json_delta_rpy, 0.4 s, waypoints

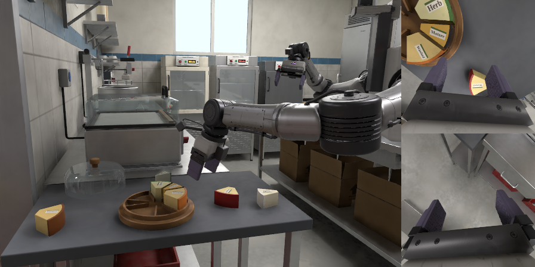R 375 -273 1206, 20 54 -82, 98 -17 12, 94. L 592 332 982, 31 -10 -95, -33 -94 -1, 72. Base. Camera 376 1124 1249, 27 -94 -20, -96 -27 1

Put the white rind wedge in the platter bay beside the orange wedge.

{"right": {"position": {"x": 0.1, "y": 0.1, "z": -0.1}}, "left": {"position": {"x": -114.3, "y": -37.8, "z": -1.4}, "rotation": {"roll": 0.0, "pitch": 1.2, "yaw": -31.0}}}
